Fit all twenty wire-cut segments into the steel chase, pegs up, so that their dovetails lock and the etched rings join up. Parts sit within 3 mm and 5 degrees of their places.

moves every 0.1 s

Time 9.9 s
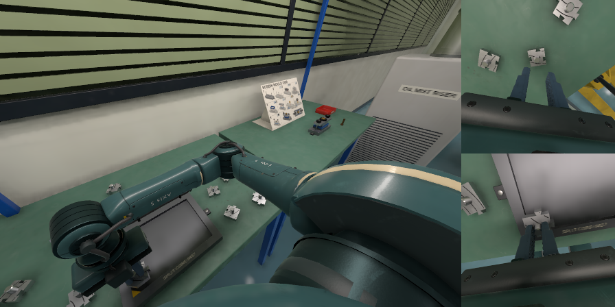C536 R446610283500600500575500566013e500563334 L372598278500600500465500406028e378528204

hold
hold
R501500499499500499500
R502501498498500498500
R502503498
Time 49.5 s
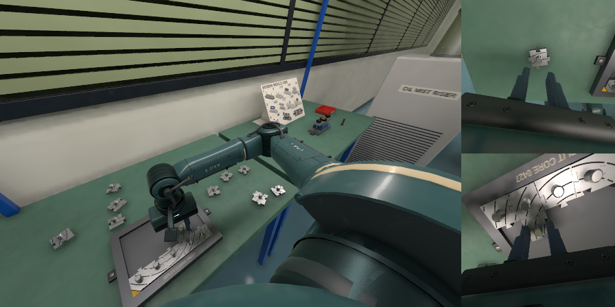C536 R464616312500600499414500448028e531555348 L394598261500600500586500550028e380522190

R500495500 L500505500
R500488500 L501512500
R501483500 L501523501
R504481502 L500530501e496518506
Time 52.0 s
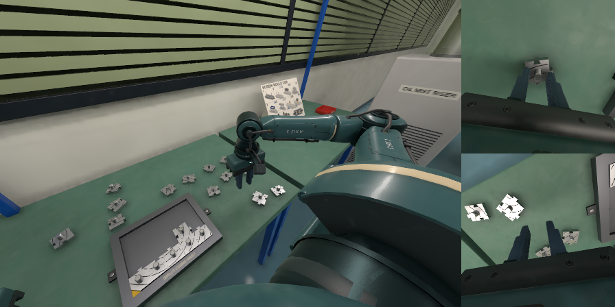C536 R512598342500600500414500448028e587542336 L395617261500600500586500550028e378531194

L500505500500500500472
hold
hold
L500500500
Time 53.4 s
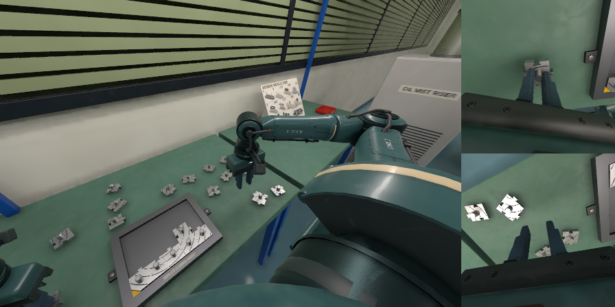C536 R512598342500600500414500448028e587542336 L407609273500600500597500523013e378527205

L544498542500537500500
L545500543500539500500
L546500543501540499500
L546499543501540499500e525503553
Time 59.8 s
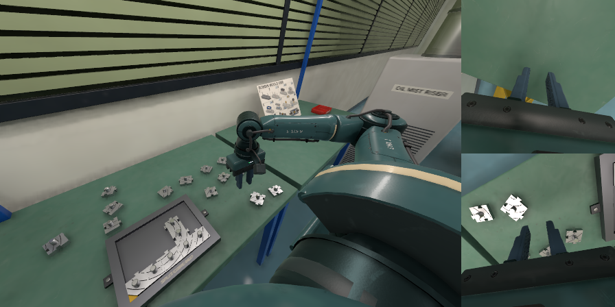C536 R512597343500600500414500448028e587542336 L365607259500600500582500443028e378532187

B521492446
B523492441
B521493444
B517494454
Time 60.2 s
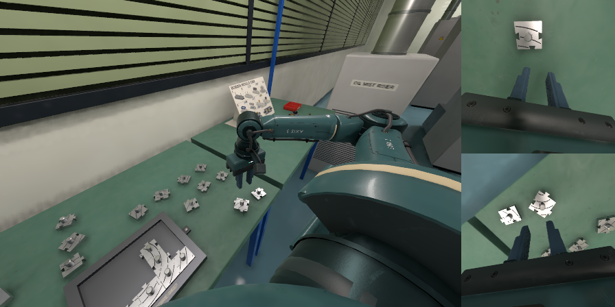C537 R512598342500600500414500448028e588542335 L365607258500600500582500443028e378532187

L500500499 B511496470
B505499488
hold
hold
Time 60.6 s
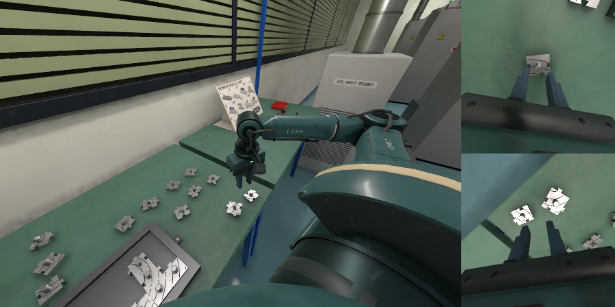C536 R512598343500600500414500448028e588542335 L365607258500600500582500443028e378532187

hold
hold
hold
hold
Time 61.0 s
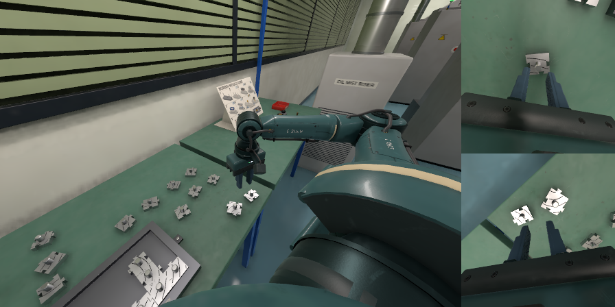C536 R512598343500600500414500448028e587542336 L365607258500600500582500443028e378532187

L500505500
L500510499
L500514499
L499516500
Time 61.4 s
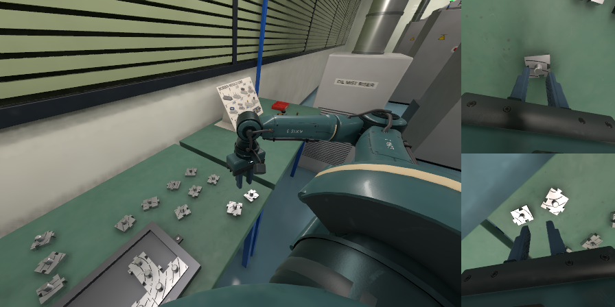C536 R512597343500600500414500448028e587542336 L365612258500600500582500443028e378534187

L500515500
L500513500
L500508500
L500505500500500500472
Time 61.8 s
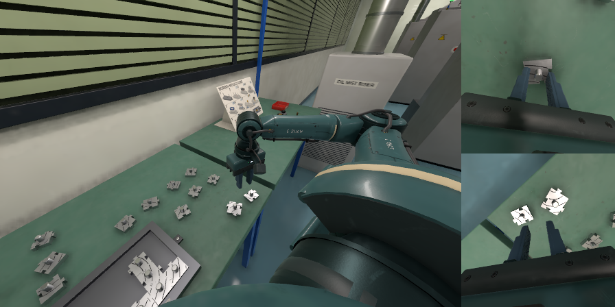C536 R512598343500600500414500448028e587542336 L365617258500600500582500443028e378536189

L500503500
hold
hold
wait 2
L500499500
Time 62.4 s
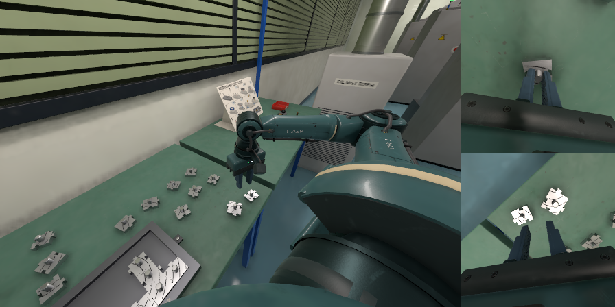C536 R512598343500600500414500448028e587542336 L365617258500600500582500443013e378536189

L500492500
L501484500
L507476502
L516472504500501500500
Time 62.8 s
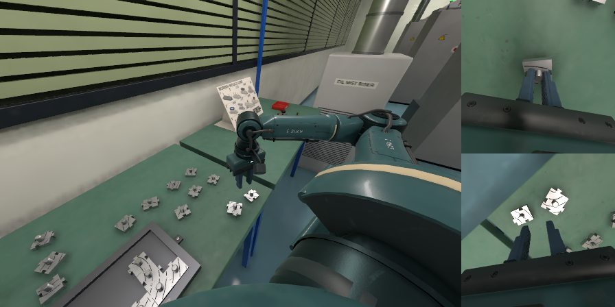C536 R512597343500600500414500448028e587542336 L366611259500600500582500443013e378534187

L530477507500503500500
L543485511500504500500e500491507
L553493515500505500500e499491516
L559498517500506499500e499492525
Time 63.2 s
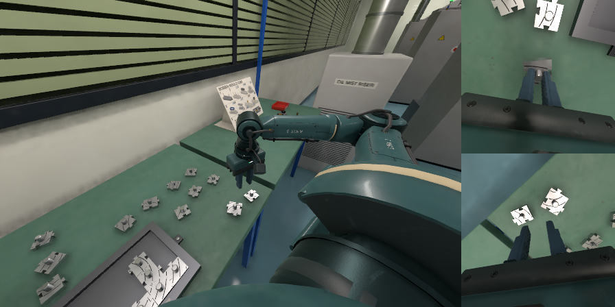C536 R512598343500600500414500448028e587542336 L380604262499600500579501439013e378530190

L560499519500506499500
L559499520500506500500
L558500521500507500500
L558500522500507499500
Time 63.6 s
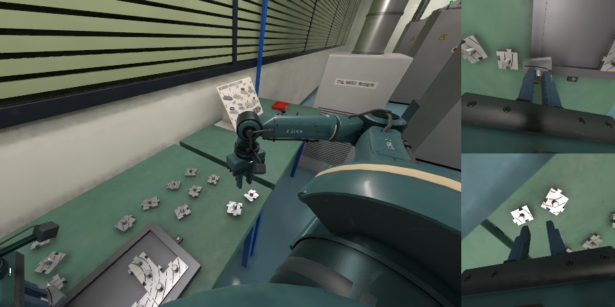C536 R512598343500600500414500448028e587542336 L410604272499600500572501431013e378528207

L558499523500506499500e513495554
L557499524500506500500e518493556
L556499526500506500500
L556500527500506500500
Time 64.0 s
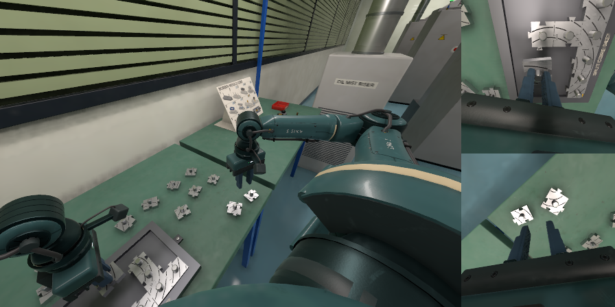C536 R512597343500600500414500448028e587542336 L433604281499600500566500425013e386526232

L550500526501505500500
L544500524501504499500
L532503518500503499500
L519506511500502500500
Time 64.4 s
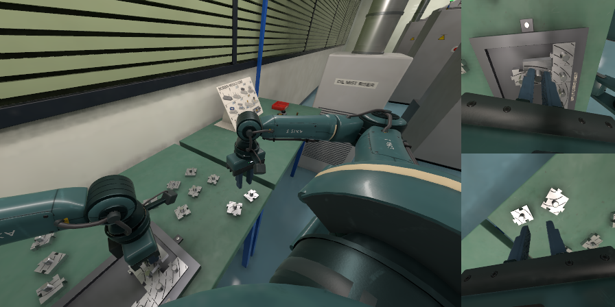C536 R512598343500600500414500448028e587542335 L454605292500600500560500420013e398528250

L509508505
L502510501
L500509501
L499506501
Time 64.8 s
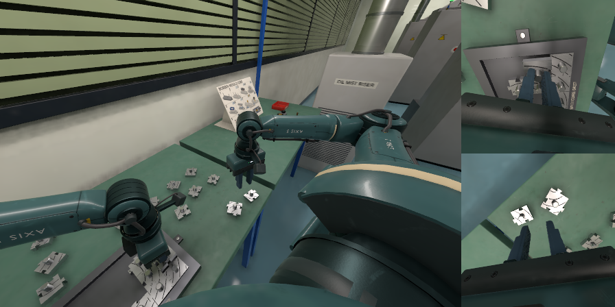C536 R512598343500600500414500448028e587542335 L458609294500600500559500420013e400531253

hold
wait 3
L500500500
hold
L500501499
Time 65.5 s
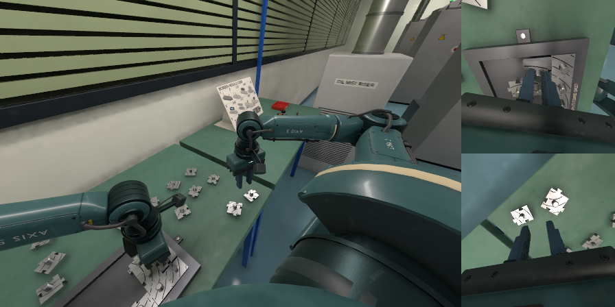C536 R512598343500600500414500448028e587542335 L458610294500600500559500420013e400531253

L500503499
L500504500
L500504500
L500504500
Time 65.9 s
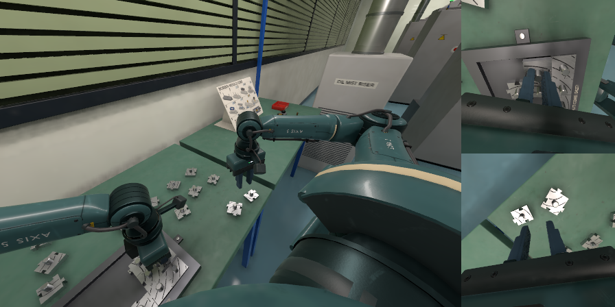C536 R512598343500600500414500448028e587542335 L458612294500600500559500420013e400532253

L500504500
L500504500
L500504500
L500505500500500500515
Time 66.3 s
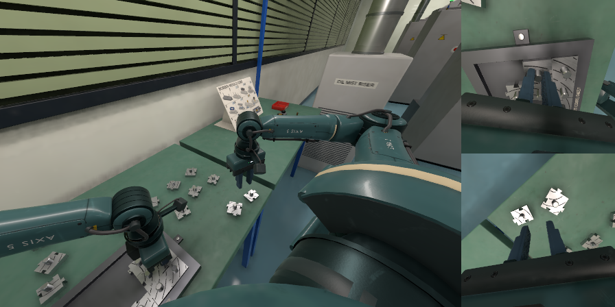C536 R512598343500600500414500448028e587542335 L458614294500600500559500420013e400534253

hold
hold
hold
hold
hold
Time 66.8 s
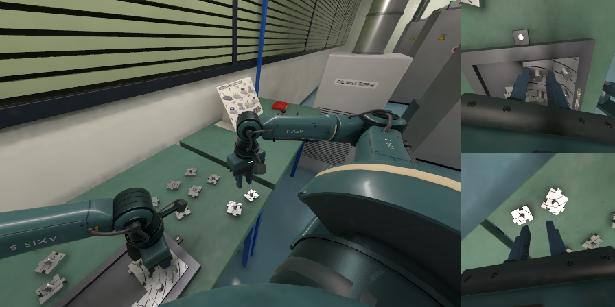C536 R512598343500600500414500448028e587542336 L458615294500600500559500420028e400534253

R499502498 L500495500
R496506496 L500490500e500492499
R491514491 L499485500e500488498
R487522487 L496482500500499500500
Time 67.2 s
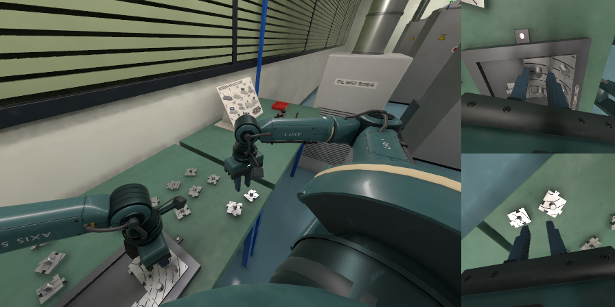C536 R511600341500600500414500448028e586543337 L458612294500600500559500420028e400531253

R486525486 L488484499500497499500
R487523487 L478488500500494499500
R491518491 L464492500500490500500
R496510496 L452494501500486501500
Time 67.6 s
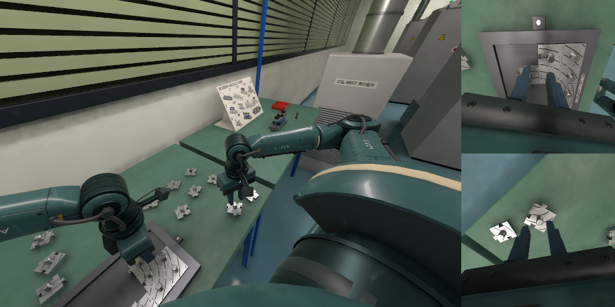C536 R505610335500600500414500448028e580547340 L448605294500600500567500426028e394528246

L443495501500484500500
L440495500500483500500
R500500500 L438495500500482500500
L438494500500482500500
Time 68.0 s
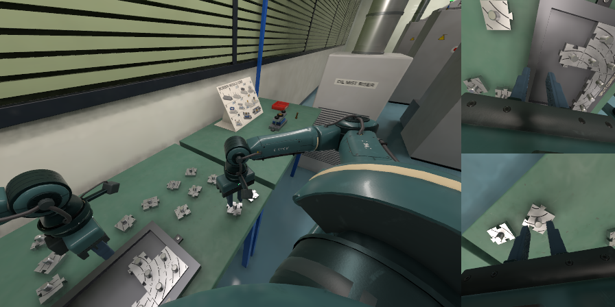C536 R505611335500600500414500448028e580547340 L421603294500600500584500446028e385528231

L438494500500482500500e490499476
L439494501500482500500e493498481
L438494501500482501500e495500486
L439495500500482501500e497501492
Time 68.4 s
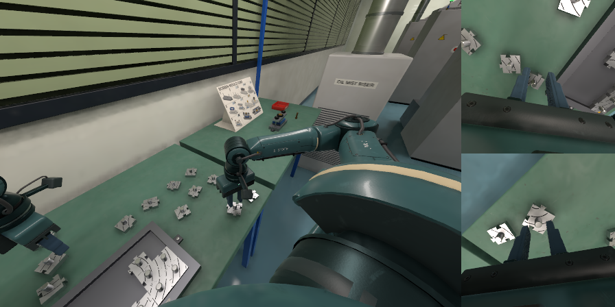C536 R505612335500600500414500448028e580547340 L393600295500600500596500471028e381528222

L440495500500483501500
L443494501500484500500
L453495501500487500500
L466497501500491501500
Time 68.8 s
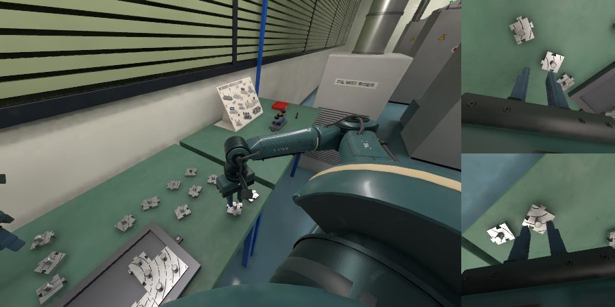C536 R505611335500600500414500448028e580547340 L371598294501600500600499493028e381530221

L480498500500495501500
L491499500500497501500
L497500501
L499500501
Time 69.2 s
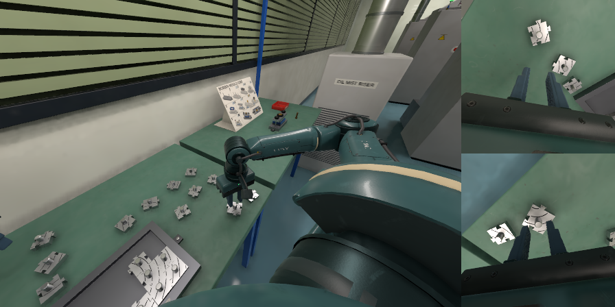C536 R505611335500600500414500448028e580547340 L363597295500600500600500501028e381530222

hold
L500500500
R500501500
R500505500
R500510499
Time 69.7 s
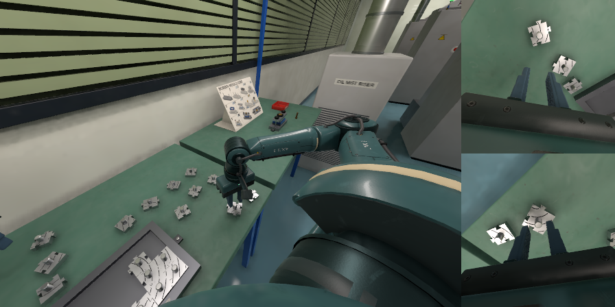C536 R505612335500600500414500448028e579548340 L363597295500600500600500501028e381530222

R500513499
R500512500
R500509500
R499505500500500500472
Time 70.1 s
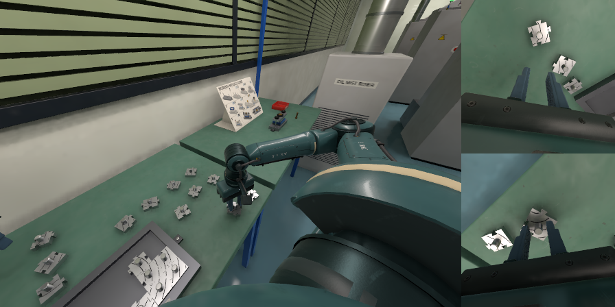C536 R505617334500600500414500448028e579549340 L363597295500600500600500501028e381530222

R499502500
hold
hold
hold
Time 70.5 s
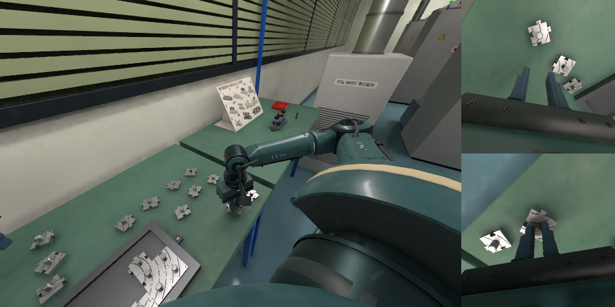C536 R505618334500600500414500448013e579550340 L363597295500600500600500501028e381530222

hold
R501499500
R501493500
R499484499500501500500
R494476495500504500500
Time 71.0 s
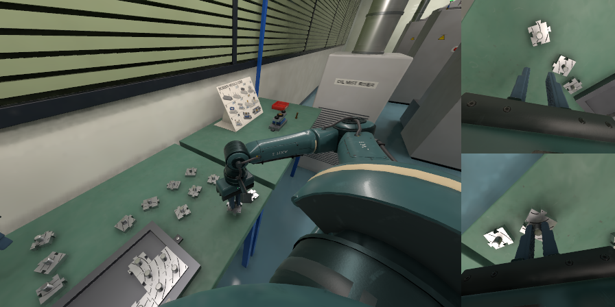C537 R505615334500600500414500449013e579549340 L363597295500600500600500501028e381530222

R489472490500509500500
R480478480500519500500
R470486470500528500500e463501517
R462493464500535501500e449506517
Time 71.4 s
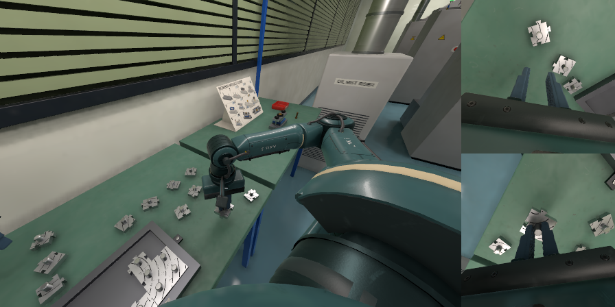C537 R494605324500600501402501481013e569548345 L363597295500600500600500501028e381530222

R459497460500539501500e441511514
R457499457499542501500e434513509
R455500456499543501500e429514502
R455499456500543501500e429512495
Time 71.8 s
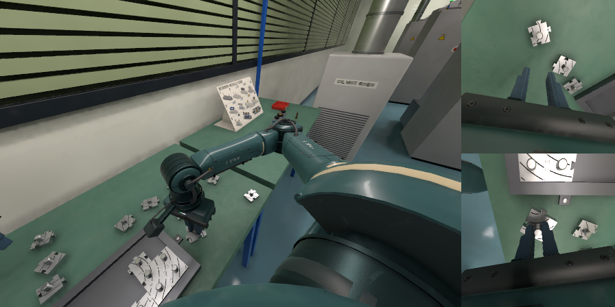C537 R477605307500600500406500535013e540554349 L363597295500600500600500501028e381530222

R455499456500544501500
R456500456500543501500
R456500456499542501500
R460499460499539501500
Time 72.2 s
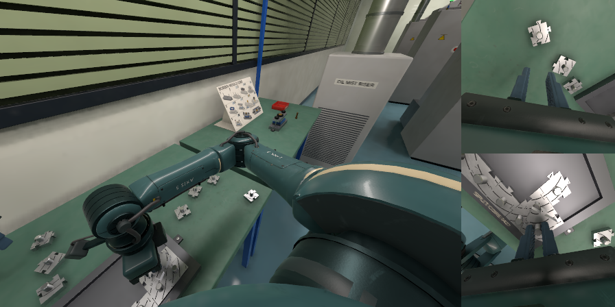C536 R455605285500600500454500589013e510559341 L363598295500600500600500501028e381530222

R465499466500534501500
R475503475500524500500
R484507484500515500500
R492509493500508501500
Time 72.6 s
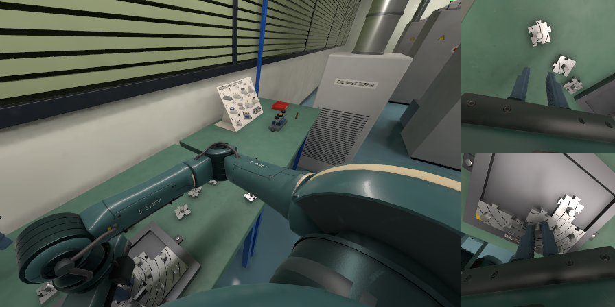C536 R445607275501600501485499599013e495562331 L363598295500600500600500501028e381530222

R498510499
R500509501
R500507500
hold
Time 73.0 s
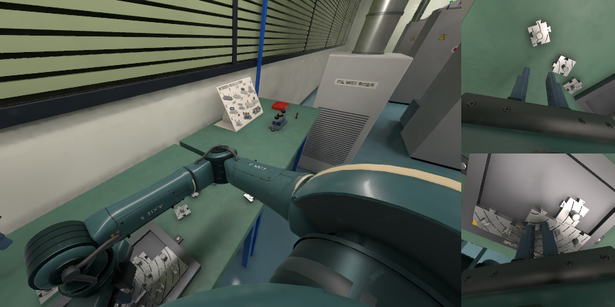C536 R445611275500600500486500599013e496564330 L363598295500600500600500501028e381530222

R500500500
hold
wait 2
R500500501499500499500
R500502501
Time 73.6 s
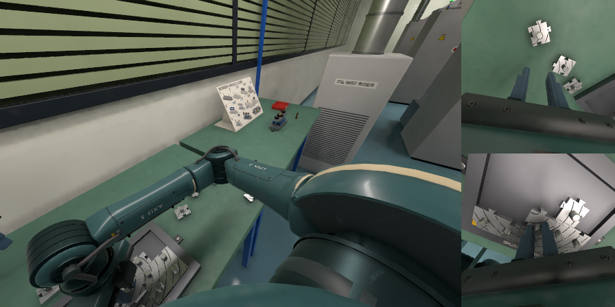C536 R445611275501600500486500599013e496564330 L363598295500600500600500501028e381530222

R500503500
R500503500
R500504500
R500504500500501500500
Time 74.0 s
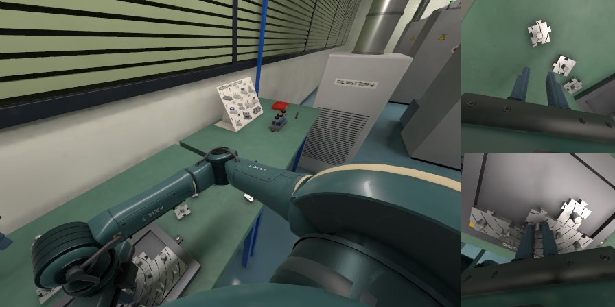C536 R445614275501600500486501599013e496565330 L363598295500600500600500501028e381530222

R500503500
R500503500
R500504500
R500504500500500500515
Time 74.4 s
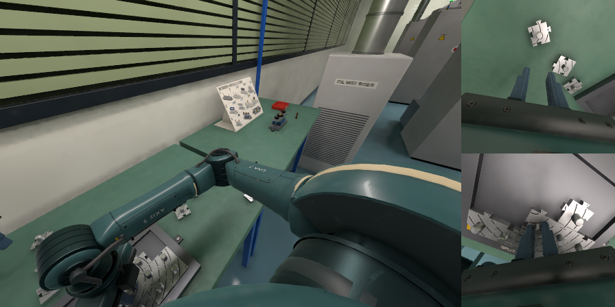C536 R445615275501600500487501599015e496566330 L363598295500600500600500501028e381530222

hold
hold
hold
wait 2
R500495500
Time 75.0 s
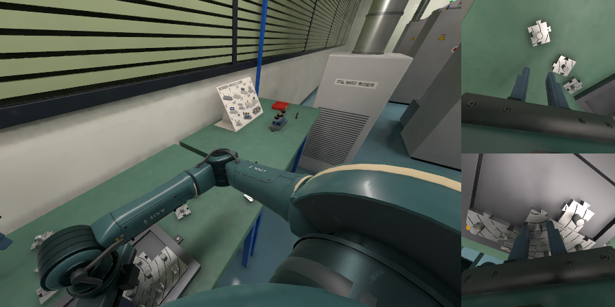C536 R445616275501600500487501599028e497566330 L363598295500600500600500501028e381530222

R500490500
R500486501
R500483505
R500486517
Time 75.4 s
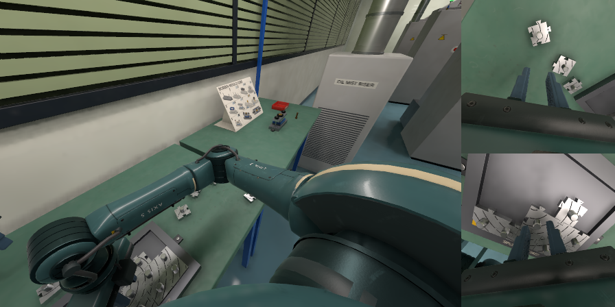C536 R445610276501600500487500599028e496563331 L363598295500600500600500501028e381530222

R499491530
R499496545
R499499556
R499500561
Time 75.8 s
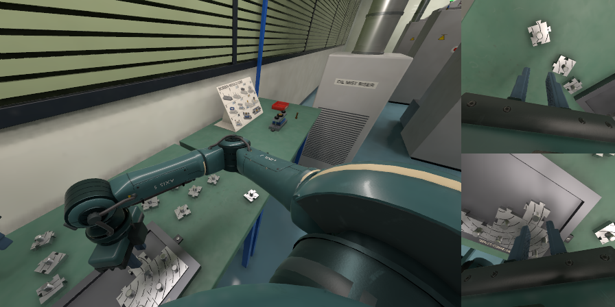C536 R445607295501600499487501599028e506560338 L363598295500600500600500501028e381530222

R498499563
R498499563
R499500563501500501500
R499500562
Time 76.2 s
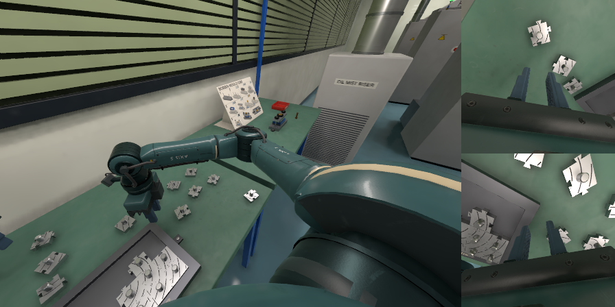C536 R444607323501600499487501599028e516556344 L363598295500600500600500501028e381530222

R498500562
R498502562
R499505559
R499507550
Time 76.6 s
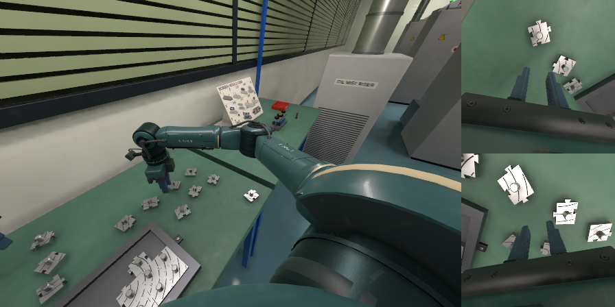C536 R443609350501600500487501599028e518554345 L363598295500600500600500501028e381530222

R499508538
R499507522
R499504508
R499502502
